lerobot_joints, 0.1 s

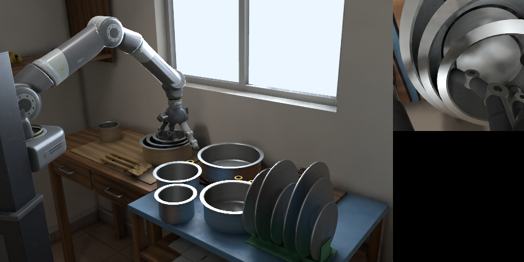R joints 30 58 2 75 -21 56 -96, 630 -338 74, -3 -4 -100, 56 83 -5, 89, tips 0 -117 161, 30 102 170, 0 -5 168, -30 101 170. Torso joints 788. Base. Camera -953 -818 721, 91 23 -34, 23 -97 -4
{"j1.pos": 30.5, "j2.pos": 57.5, "j3.pos": 1.7, "j4.pos": 75.2, "j5.pos": -20.7, "j6.pos": 55.6, "j7.pos": -96.2, "grip.pos": 58, "thumb_x.pos": 0.0, "thumb_y.pos": -116.6, "thumb_z.pos": 161.0, "index_x.pos": 30.3, "index_y.pos": 101.9, "index_z.pos": 169.6, "middle_x.pos": 0.0, "middle_y.pos": -4.7, "middle_z.pos": 167.8, "ring_x.pos": -30.3, "ring_y.pos": 100.8, "ring_z.pos": 170.0, "t1.pos": 788.2, "forward.pos": 0.0, "left.pos": 0.0, "turn_left.pos": 0.0}

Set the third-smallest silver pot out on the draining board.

{"j1.pos": 30.8, "j2.pos": 54.5, "j3.pos": 2.0, "j4.pos": 76.0, "j5.pos": -21.1, "j6.pos": 58.1, "j7.pos": -97.4, "grip.pos": 49, "thumb_x.pos": 0.0, "thumb_y.pos": -117.0, "thumb_z.pos": 160.6, "index_x.pos": 30.3, "index_y.pos": 114.6, "index_z.pos": 161.9, "middle_x.pos": 0.0, "middle_y.pos": -20.3, "middle_z.pos": 157.4, "ring_x.pos": -30.3, "ring_y.pos": 113.4, "ring_z.pos": 162.4, "t1.pos": 788.5, "forward.pos": 0.1, "left.pos": 0.0, "turn_left.pos": 0.0}
